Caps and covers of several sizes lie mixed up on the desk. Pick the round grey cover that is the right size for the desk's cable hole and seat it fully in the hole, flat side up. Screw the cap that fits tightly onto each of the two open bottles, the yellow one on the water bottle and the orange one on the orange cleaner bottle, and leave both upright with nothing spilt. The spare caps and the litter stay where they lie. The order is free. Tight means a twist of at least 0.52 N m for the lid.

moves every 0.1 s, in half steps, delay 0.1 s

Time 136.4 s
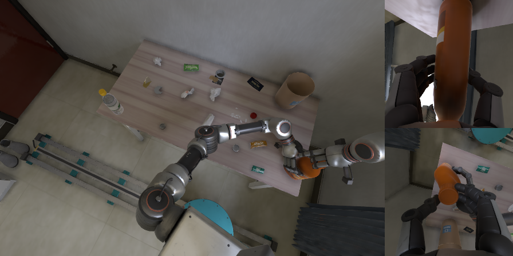C569 R632688285499600500400499502031t500475644i523520646m500524647r477577645e666638210 L630722284553548430580500561055t500540645i523469646m500467646r477468647e517700311

Rt500499500i500502500m500502500 Lt500501500i500498500m500498500r500498500
Rt500499500i500503500m500502500 Lt500501500i500498500m500498500r500498500
Rt500495500i500508500m500505500r500505498 Lt500504500i500492500m500493500r500493500
Rt500487500i500516500m500511500r500514492 Lt500510500i500486500m500487500r500486500
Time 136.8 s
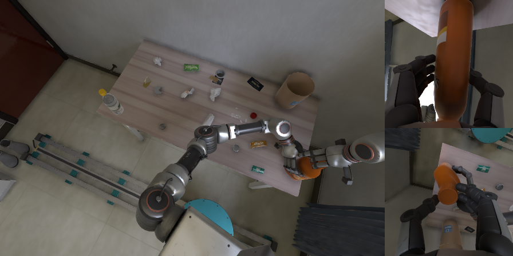C569 R632688285500600500400500504036t500473645i523523646m500526647r477578645e666638210 L630722284554548431579500562060t500543645i523466646m500465646r477464647e517700312

Rt500485500r500514492 Lt500516499i500482500m500484500r500483500
Ri500508500r500513491 Lt500511500m500488500
Rt500497500r500513491 Lt500505500m500493500
Rr500510492 Li500497500r500498500
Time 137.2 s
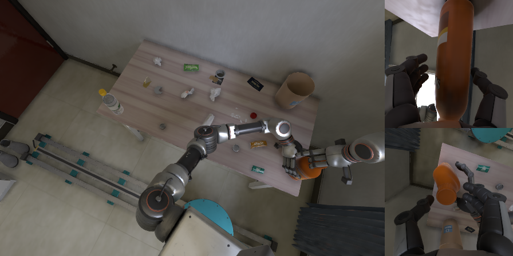C569 R632688285500600500400500504059t500459645i523536646m500536647r477593636e666638210 L630722284554548431578500562088t500555645i523449646m500449647r477448647e516700312

Rt500502500 Lt500499500
Rr500502498
R500498500r500502498 L500500502
R500494500 L495498507
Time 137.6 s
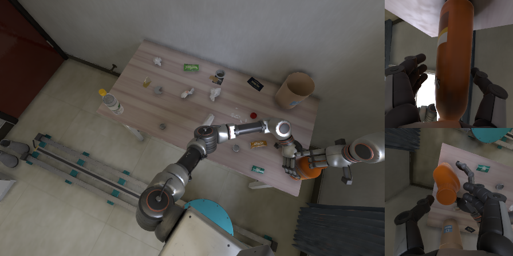C569 R632688285500600500400500504058t500461645i523536646m500536647r477599633e666638210 L630722285554548431578500562089t500554645i523447646m500447647r477447647e516700312

R500486500 L488494516
R500474498500498500500r500503498 L476488530
R497464496500496500500 L467484541
R495460491500488500500r500504496 L458478550
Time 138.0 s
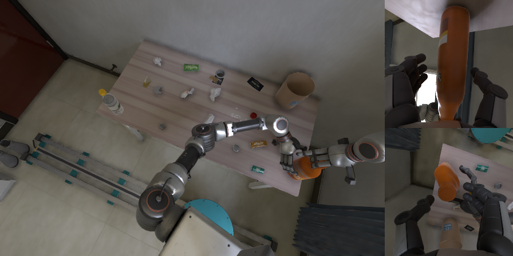C569 R632684285500600500400500503058t500461645i523536646m500536647r477599633e665637210 L626720289554548431578500562089t500554645i523447646m500447647r477447647e514699314

R492462483500478500500r500503497 L451474555
R488470473500466500500 L444466550
R485476464500456498500 L437458543
R482480460500450498500 L432448533
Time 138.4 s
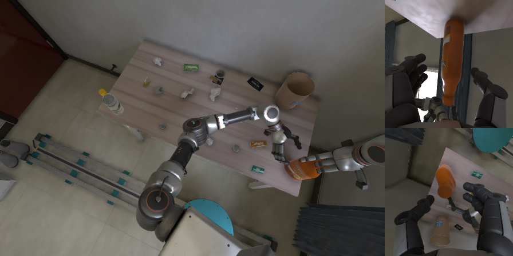C569 R630676280500600500401500483058t500461645i523536646m500536647r477602629e666634208 L615714300555548432578500562089t500554645i523447646m500447647r477447647e505697320

R482482460498448500500 L427440524
R483486462498452500500 L424436520
R486488468500460500500 L424436520
R491490477500472500500 L424436520
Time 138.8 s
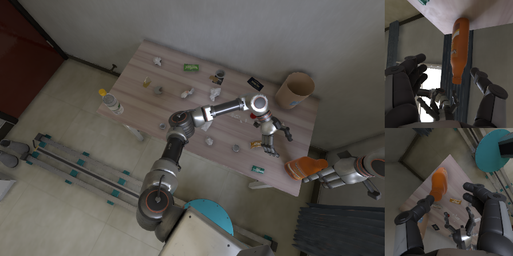C569 R626673272500600501414501448058t500461645i523536646m500536647r477602629e668633203 L599700306555548432578500563089t500554645i523447646m500447647r477447647e490693326

R494494487498482500500 L424438520
R497498494 L432444519
L442452516
L459464510
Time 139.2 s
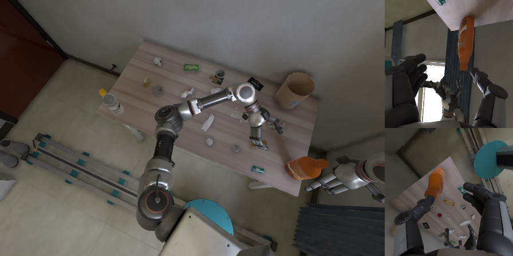C569 R625671269500600500421500439058t500461645i523536646m500537647r477602629e668633201 L583687310555548432578500563089t500554645i523447646m500447647r477447647e476688330

L476478505
L490490503
hold
hold
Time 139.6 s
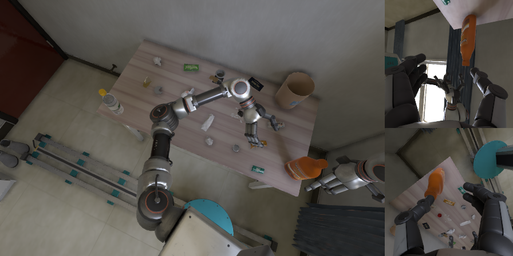C569 R625671269500600500421500439058t500461645i523536646m500537647r477602629e668633201 L578683311554548431578500562089t500554645i523447646m500447647r477447647e472685331

hold
hold
B500501504
B500504511
B499507519
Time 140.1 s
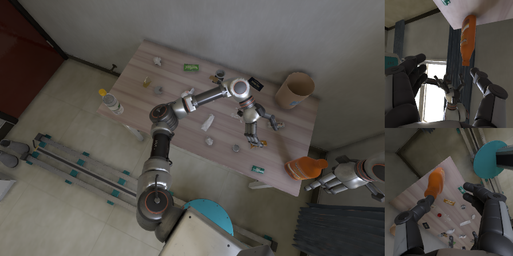C569 R624672270500600500421500438058t500461645i523536646m500537647r477602629e668633202 L577683312555548432578500563089t500554645i523447646m500447647r477447647e471685331

B498509526
L496500501 B498512533
B498515540
B498518547
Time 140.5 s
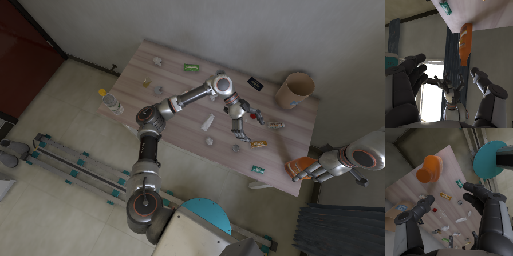C569 R613671281500600500427500432058t500461645i523536646m500536647r477602629e663633215 L562683318561548437572500569089t500554645i523447646m500447647r477447647e457685328

B498521554
B499523559
B500526564
B501529569
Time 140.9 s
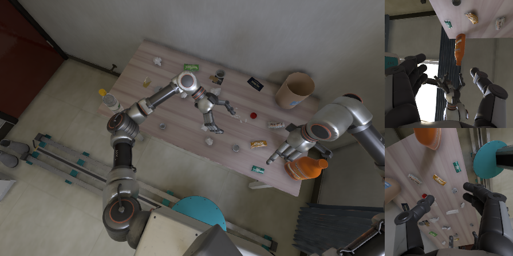C569 R588671300500600500439500420058t500461645i523536646m500536647r477602629e650633242 L532683328570548448559500581089t500554645i523447646m500447647r477447647e428685321

B504531573
B506532576
B507534579
B509535581
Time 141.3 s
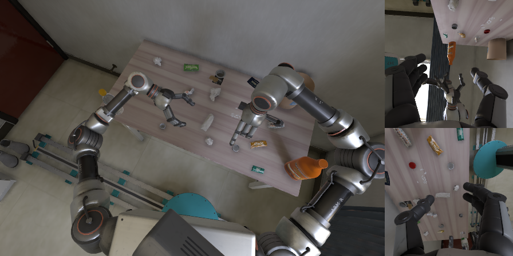C569 R550672322500600500459500409058t500461645i523536646m500536647r477602629e624633278 L489683337580548465540500592089t500554645i523447646m500447647r477447647e391685306

B512535582
B515535583
B517534583
B518532581
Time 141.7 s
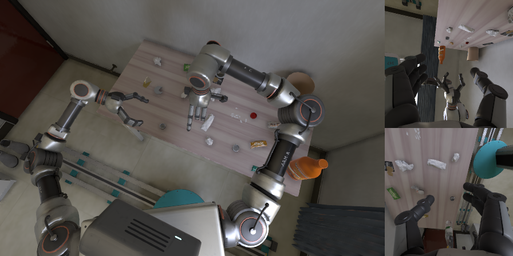C569 R503672339500600500483500401058t500461645i523536646m500536647r477602629e586633314 L440683338587548487515500599089t500554645i523447646m500447647r477447647e353685283

B519530580
B521527578
B522524574
B521522570
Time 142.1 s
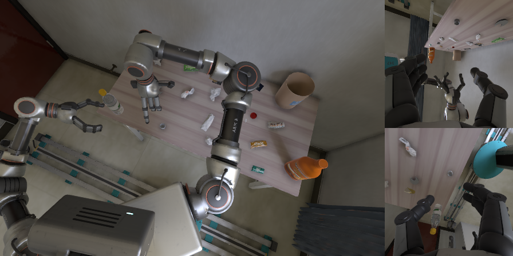C569 R457671347500600500507500400058t500461645i523536646m500536647r477602629e543633344 L396683332587548508491500600089t500554645i523447646m500447647r477447647e324685257

B520520566
B520516562
B519513556
B516512550
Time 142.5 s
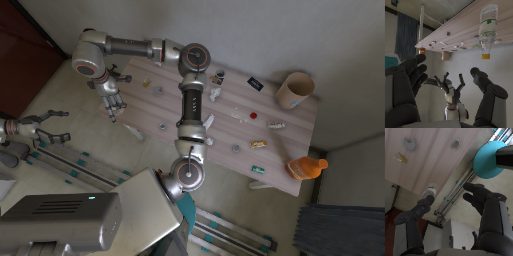C569 R420671348500600500527500404058t500461645i523536646m500537647r477602629e503633362 L363683321584548525471500596089t500554645i523447646m500447647r477447647e307685232

B514509544
B512506537
B510505529
B508504522
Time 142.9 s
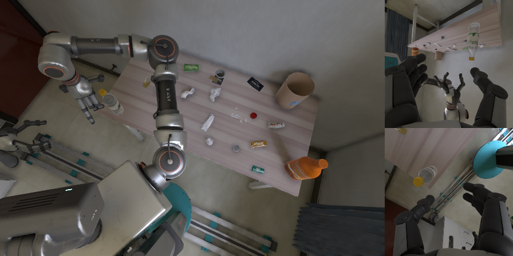C569 R397671346500600500539500408058t500461645i523536646m500536647r477602629e476633370 L345683312580548535460500591089t500554645i523447646m500447647r477447647e300685215

B505503515
B502501507
hold
hold
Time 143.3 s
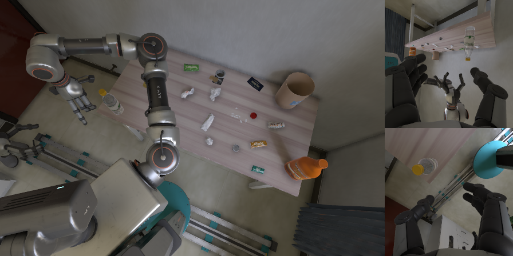C569 R391671345500600500542500409058t500461645i523536646m500537647r477602629e467633373 L340683309579548538456500590089t500554645i523447646m500447647r477447647e298685209

hold
hold
R507504507t500499500i500502500m500502500
R519512520t500494500i500507500m500507500
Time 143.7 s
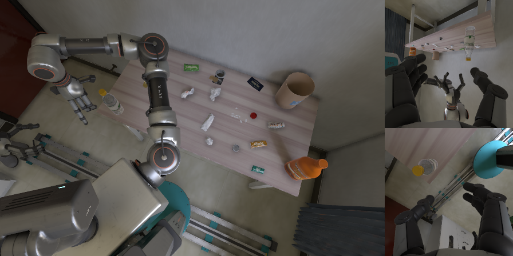C569 R391672345500600500542500409058t500461645i523536646m500537647r477602629e467633373 L340683309579548538456500590089t500554645i523447646m500447647r477447647e298685209

R535522538500502500500i500507500m500507500
R549530550
R561536562500504500500t500497500
R568540571
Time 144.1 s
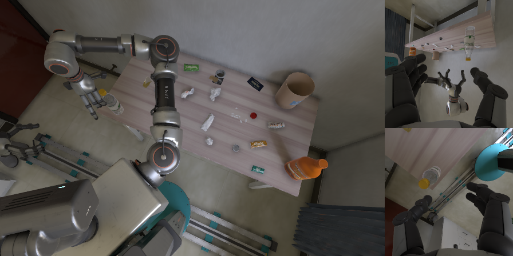C569 R400677354500600500541500409070t500456645i523543646m500543647r477602629e476637374 L340683309579548538456500590089t500554645i523447646m500447647r477447647e298685209

R573544575500504500500
R573544575
R573544575502504500500
R571544575502504498500
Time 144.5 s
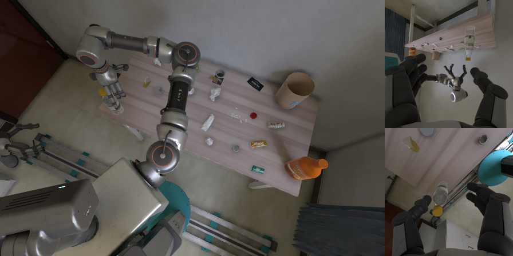C569 R416686371500600500539500408071t500455645i523543646m500543647r477602629e495644374 L340683309579548538456500590089t500554645i523447646m500447647r477447647e298685209

R571544575500504498500e564516483
R571544575500504500500e564510479
R568550570502504500500
R561558562502504500500
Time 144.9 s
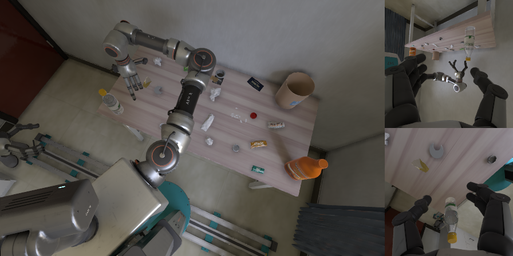C569 R432697387500600500536500407071t500455645i523543646m500543647r477602629e510647370 L340684309579548538456500590089t500554645i523447646m500447647r477447647e298685209

R547572552502504500500
R540586541500504500500
R533596532500504500500
R528602528
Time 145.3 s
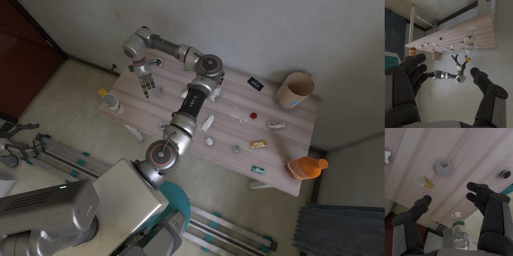C569 R442713398500600499533499406071t500455645i523543646m500543647r477602629e518652367 L340683309579548538456500590089t500554645i523447646m500447647r477447647e298686209

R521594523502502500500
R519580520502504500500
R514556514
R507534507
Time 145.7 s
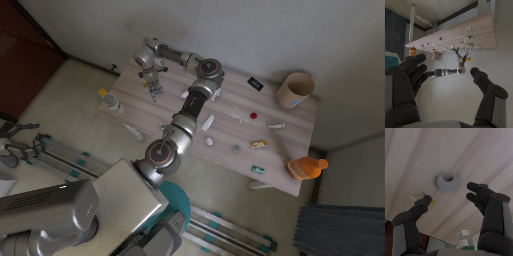C569 R447733403501600500531499405071t500455645i523543646m500543647r477602629e519658366 L340683309579548538456500590089t500554645i523447646m500447647r477447647e298686209

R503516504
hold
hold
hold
